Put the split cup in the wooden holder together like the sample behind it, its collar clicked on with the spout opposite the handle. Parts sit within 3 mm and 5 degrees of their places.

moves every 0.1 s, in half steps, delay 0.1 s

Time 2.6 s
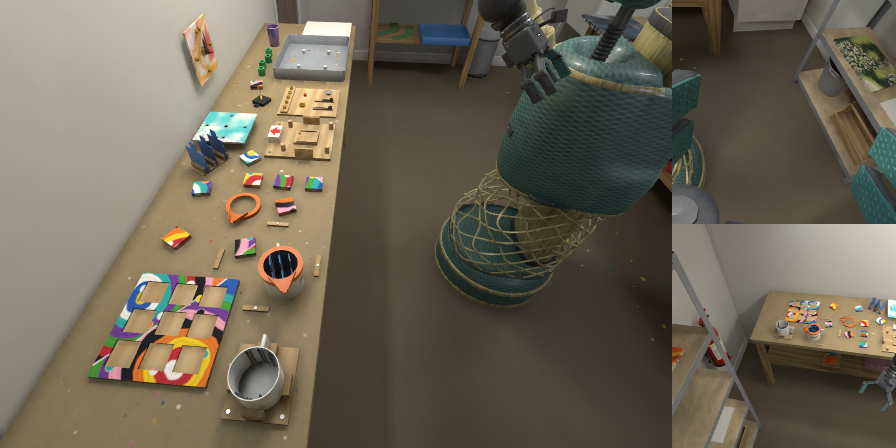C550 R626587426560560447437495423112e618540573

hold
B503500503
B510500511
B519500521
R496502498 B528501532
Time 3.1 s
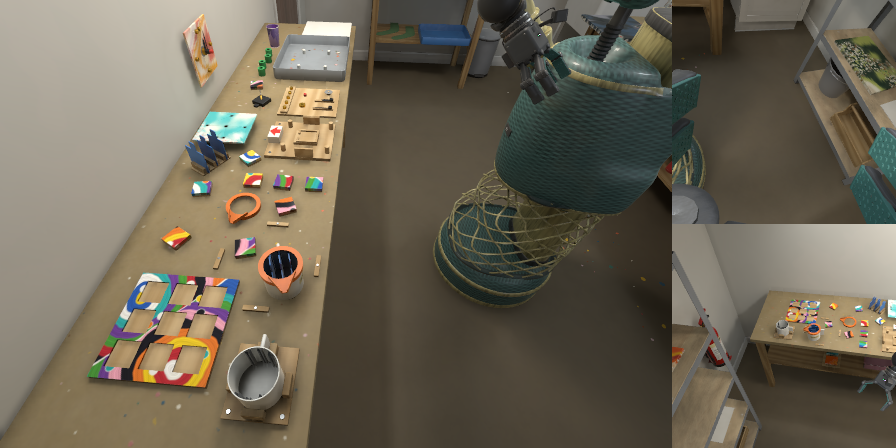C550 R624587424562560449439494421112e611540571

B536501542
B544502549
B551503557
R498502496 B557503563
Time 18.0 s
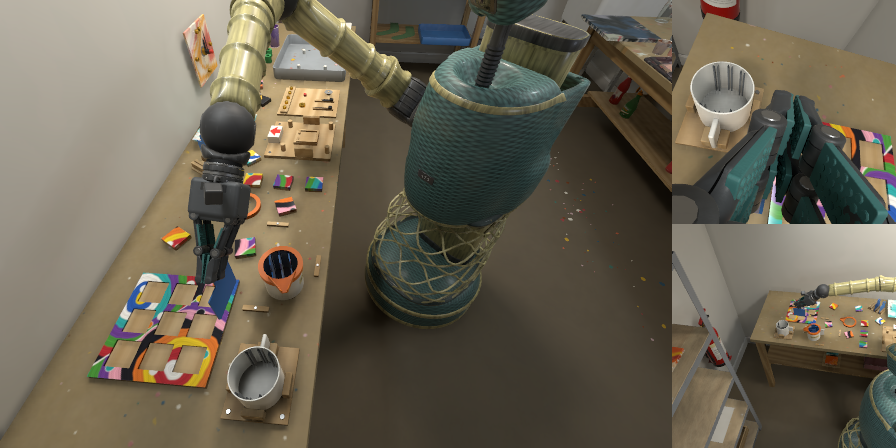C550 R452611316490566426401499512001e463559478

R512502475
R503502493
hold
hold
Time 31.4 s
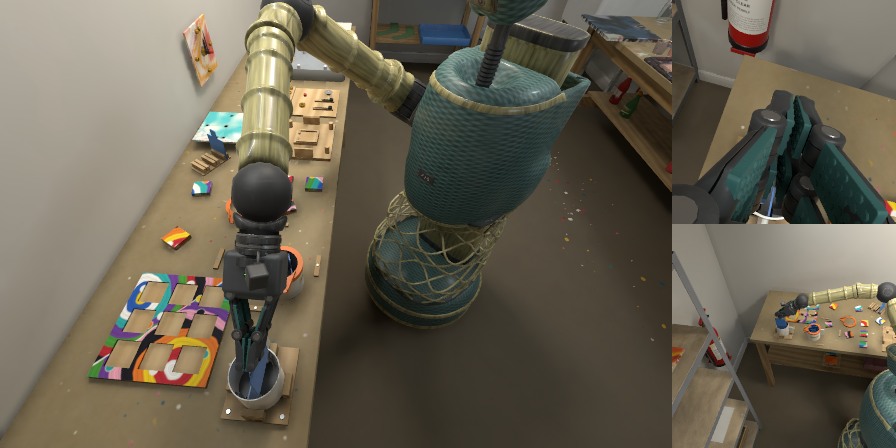C550 R471616288492566425401500510001e476558450

hold
hold
R502506501
R503512503
R504518501500498500500
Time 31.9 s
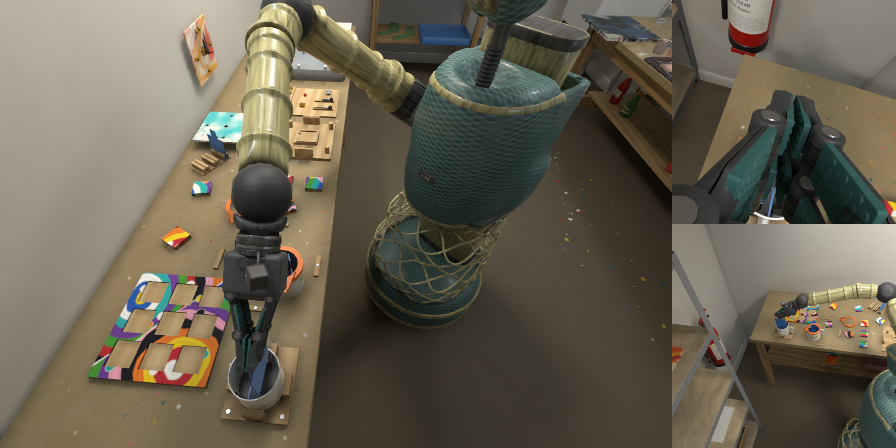C550 R471618288492566425401500510001e476558450

R502520501
R500528500
R500536500
R500546500
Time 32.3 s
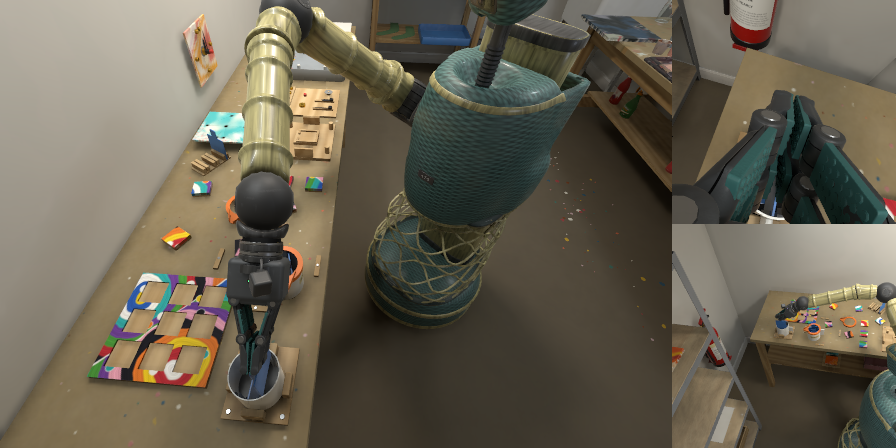C550 R472623288493566425400500509001e475560449

R502554501
R502552501e508500486
R502544501
R500532500
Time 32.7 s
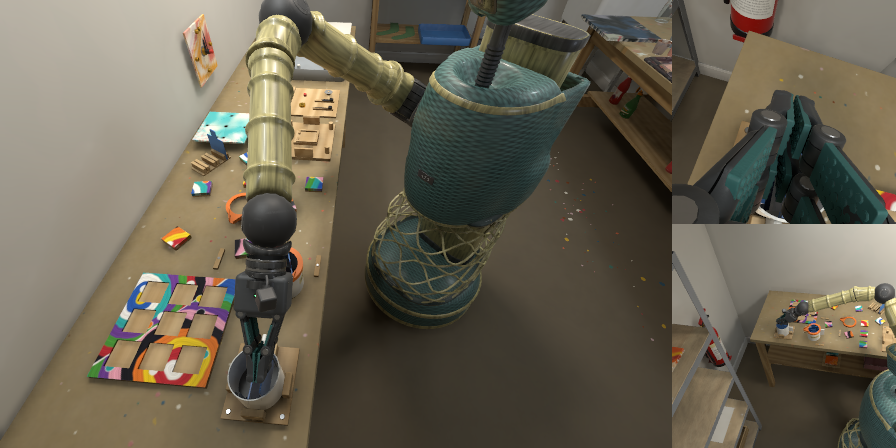C550 R472635288493566425400500509001e476561446

R500522500
R500510500
R502506501500500500500
hold
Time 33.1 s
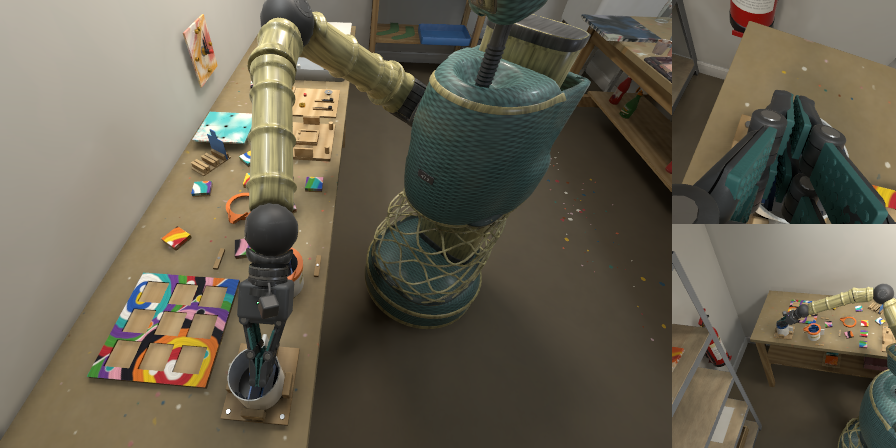C550 R472638288493566425400500509001e476561446

hold
hold
hold
R500504500500500500510
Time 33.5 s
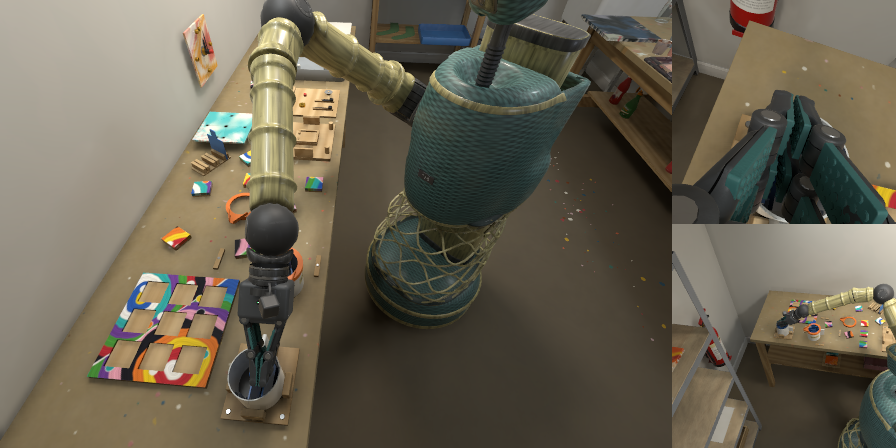C550 R472638288493566425400500509001e476561446

R500504500500500500507
R501500498
hold
R501488503
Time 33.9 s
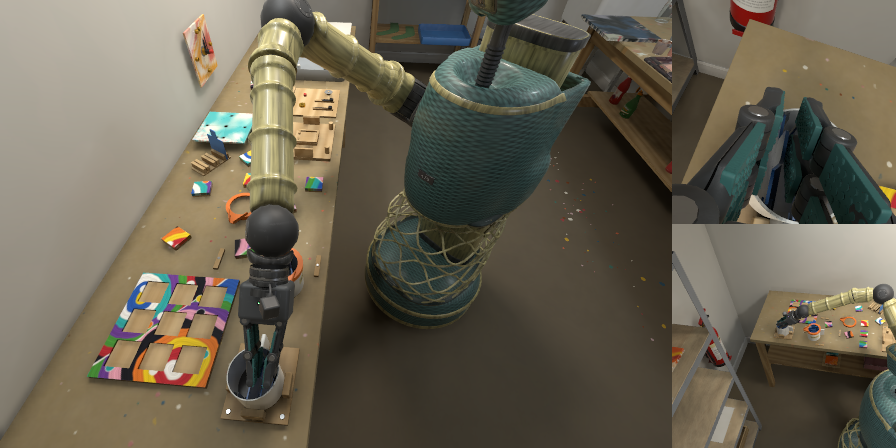C550 R472638288493566425400500509013e476561445

R504466506
R502442518500502500500
R497426535500508500500
R485438559500516500500
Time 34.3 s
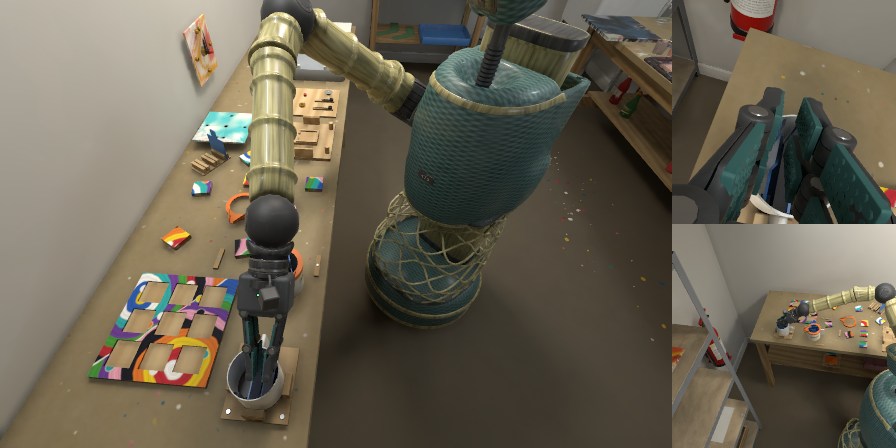C550 R472630291492566425401500511013e477556451

R473468584502526501500e570406551
R464494598502534501504e604392541
R462502603500538500500e627396526
R461504605501538498508e639408514
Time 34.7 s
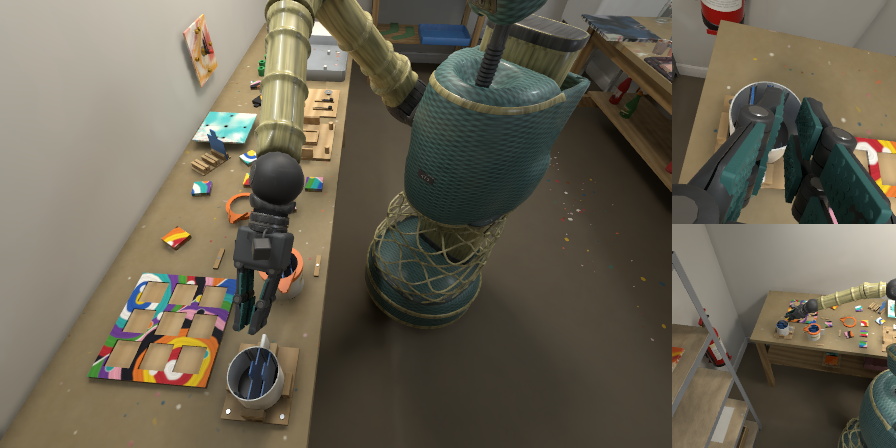C550 R464623313474565429406500535017e498534461

R459504604503538499500
R459502604504538501504
R461504605504538501500
R461504605502540501503
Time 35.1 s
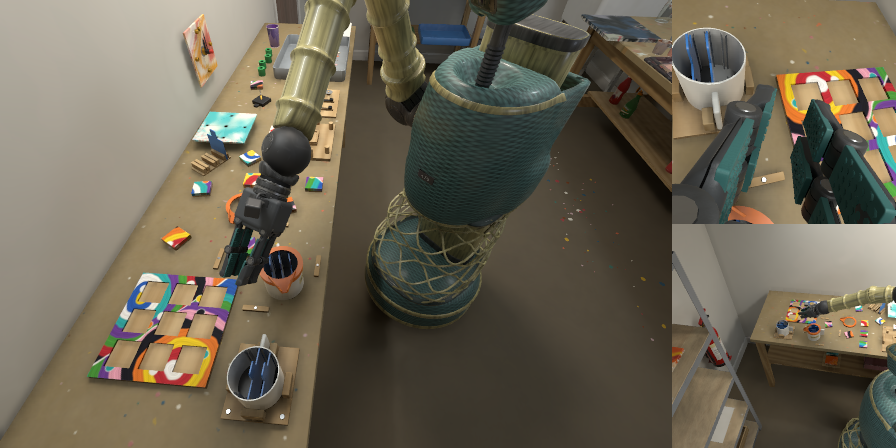C550 R457624333458565437417501556026e528520460

R459504604502540501500
R461504605502538501504
R461504605502538501500
R461504605502540501504
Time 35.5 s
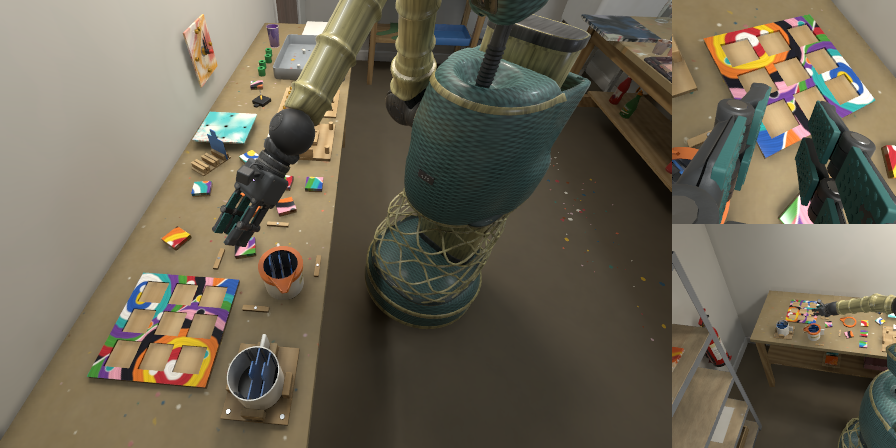C550 R448624356442565451436501577033e550517456

R462504603503540499500
R471504579503530499500e519498501
R485504539502514501500e497498507
Re482496512
